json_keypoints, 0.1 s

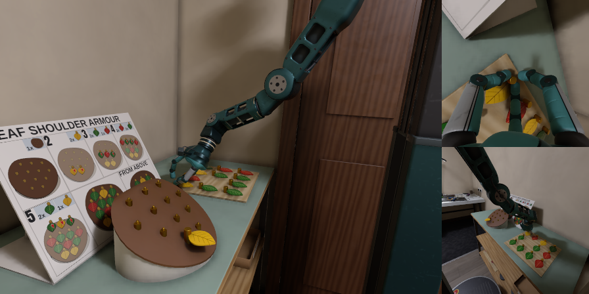R 585 23 34, 65 10 -75, 51 -80 33, 16, tips 0 -18 153, 13 7 153, -14 8 153. Base. Camera 99 794 356, 38 -90 -22, -92 -40 5
{"arm": {"points": [507.2, 10.9, 124.3, 575.7, 37.7, 27.9, 594.0, 9.2, 39.6], "thumb": [0.0, -17.9, 153.3], "index": [12.6, 7.3, 152.6], "middle": [-14.1, 8.1, 153.4]}, "base": [0.0, 0.0, 0.000]}

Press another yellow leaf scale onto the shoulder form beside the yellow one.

{"arm": {"points": [507.0, 10.9, 124.1, 576.4, 36.3, 28.2, 592.9, 10.6, 38.8], "thumb": [0.0, -18.0, 152.4], "index": [7.6, 4.3, 152.6], "middle": [-13.4, 8.3, 152.8]}}
